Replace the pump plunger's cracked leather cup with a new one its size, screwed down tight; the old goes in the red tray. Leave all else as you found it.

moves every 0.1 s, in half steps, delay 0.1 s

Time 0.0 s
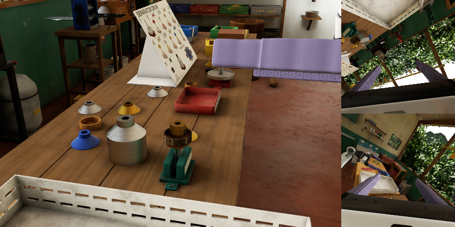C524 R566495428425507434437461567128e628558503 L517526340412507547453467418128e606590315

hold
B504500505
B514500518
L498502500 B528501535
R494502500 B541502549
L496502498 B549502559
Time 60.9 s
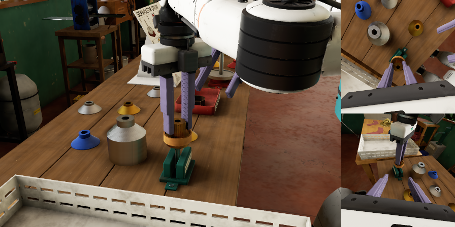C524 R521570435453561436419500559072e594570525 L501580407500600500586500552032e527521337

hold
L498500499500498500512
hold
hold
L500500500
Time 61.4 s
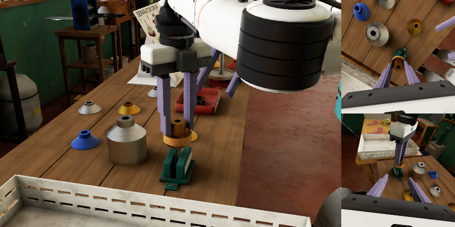C524 R521570435453561436419500559072e594570525 L501580406500600500587500550044e527521337

L502500501500492500500
L501500502500454500500
L500500500500414500500
L500500500498396501500
L500500500498394501500
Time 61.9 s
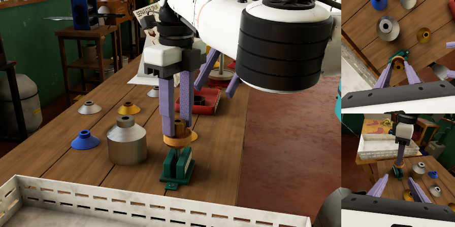C524 R521570435453561436419500559072e594570525 L501580407500600499556500583044e527521337

L500498500500392500500
L500498500501392502500
L500500500500392500500
L500500500500394500500
L500500500500394500500
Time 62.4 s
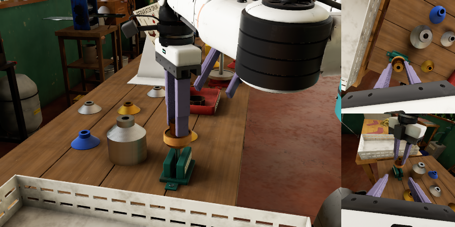C524 R521570435453561436419500559072e594570525 L501580407501600499458501591044e527521337

L502500499498392501500
L500500500498392501500
L501500502500392500500
L501498502501392502500
L500500500501394502500
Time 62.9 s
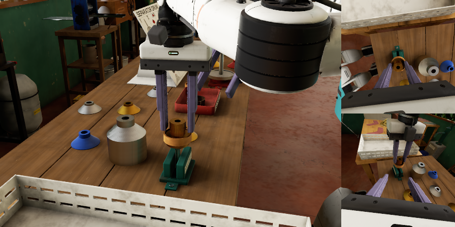C524 R521570435453561436419500559072e594570525 L501580407501600499401501511044e527522338

L500500500500394500500e501494498
L500500500500392500500
L500498500498392501500
L500500500500392500500
L501500502500392500500
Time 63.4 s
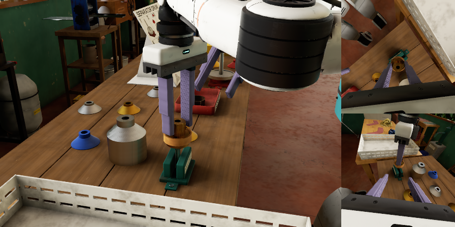C524 R521570435453561436419500559072e594570525 L501579407501600500439500421044e527521337

L500500500500394500500
L500500500498394501500
L500500500498392501500
L500500500500392500500
L500498500500392500500
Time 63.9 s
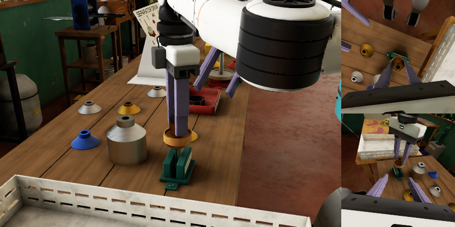C524 R521570435453561436419500559072e594570525 L501579407501600500536500407044e527521337

L500500500498392501500
L501500502498394501500
L500500500500394500500
L500498500500400500500
L500500500500438500500
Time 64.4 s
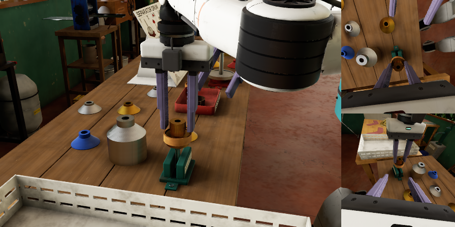C524 R521570435453561436419500559072e594570525 L501579407500600500598500482044e527521337

L500500500500478500500
hold
L500500500500502500460
L500500500500502500460
L500500500500500500460
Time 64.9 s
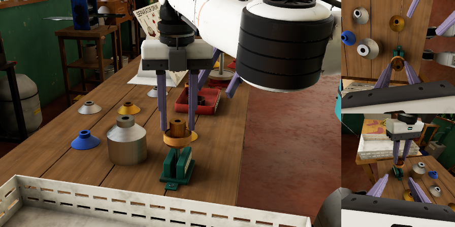C524 R521570435453561436419500559072e594570525 L501579407500600500600500500044e527521337

L500500500500500500460
hold
hold
L500500500500508500500
L500500500500546500500
L500500500500586500500
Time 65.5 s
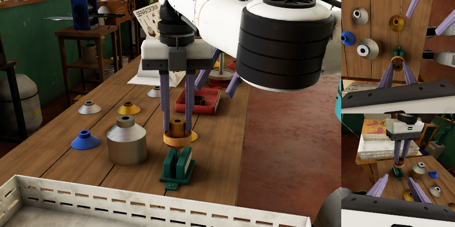C524 R521570435453561436419500559072e594570525 L501579407500600500600500498032e527521337

L500500500500604500500
L500500500500606500500
L500500500500608500500
L500500500500608500500
L500500500501608498500
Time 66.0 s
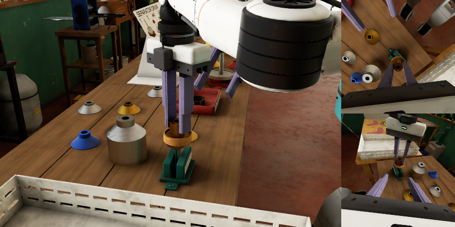C524 R521570435453561436419500559072e594570525 L501579407500600500558500418032e527521337

L500500500501608498500
L500500500500606500500
L500500500502606501500
L500500500502608499500
L500500500502608499500
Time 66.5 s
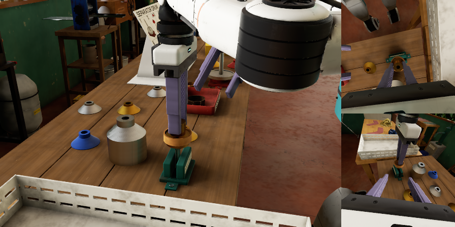C524 R521570435453561436419500559072e594570525 L501579407501600500460500408032e527521337

L500500500502608499500
L500500500501608498500
L500500500499608498500
L500500500499608498500
L500500500501608498500
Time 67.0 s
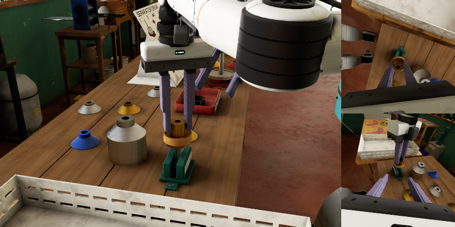C524 R521570435453561436419500559072e594570525 L501579407501600499401500487032e527521337

L500500500501608498500
L500500500499606498500
L500500500499606498500
L500500500499608498500
L500500500500608500500
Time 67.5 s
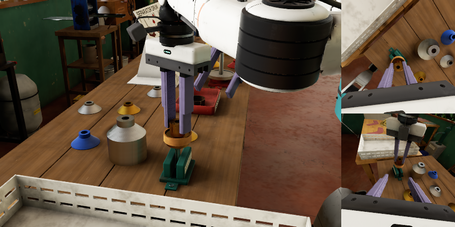C524 R521570435453561436419500559072e594570525 L501579407500600499437501578032e527521337

L500500500500608500500
L500500500500608500500
L500500500499608498500
L500500500499608498500
L500500500500608500500
